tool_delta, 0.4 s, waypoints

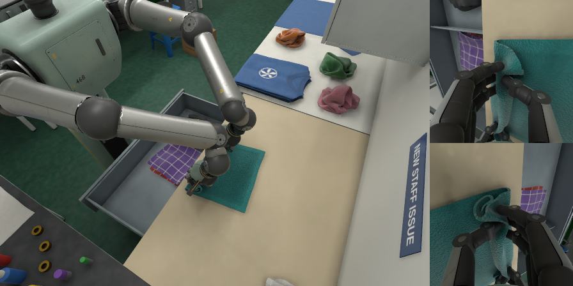R -102 778 394, -35 91 23, -79 -42 44, 5, tips 0 -7 141, 23 2 144, 0 15 148, -23 7 146. L -17 774 545, -38 90 19, 79 43 -45, 5, tips 0 8 141, 23 -5 144, 0 -15 147, -23 -9 146. Base. Camera 1592, -4 81 59, 100 4 0

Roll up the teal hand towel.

R501499502500500500496t500515492i500494497m500482493r500492495 L501501503500500500495t500486493i500507497m500515493r500511495 B499500500
